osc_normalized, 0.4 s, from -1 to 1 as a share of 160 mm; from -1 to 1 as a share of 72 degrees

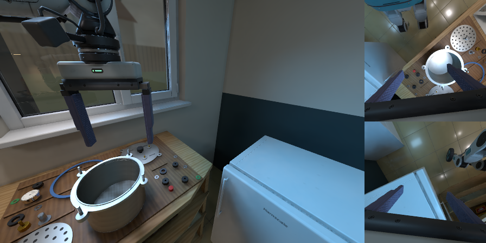R 269 -552 254, 0 0 -100, 0 100 0, 128. L 422 119 359, 0 0 -100, 0 100 0, 128. Base. Camera 160 -8 515, 91 -7 -41, -8 -100 0

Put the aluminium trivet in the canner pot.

[0.008, 0.004, -0.002, 0.000, 0.000, 0.000, -1.00, -0.002, 0.010, 0.005, 0.000, 0.000, 0.000, -1.00, 0.167, 0.014, 0.126]
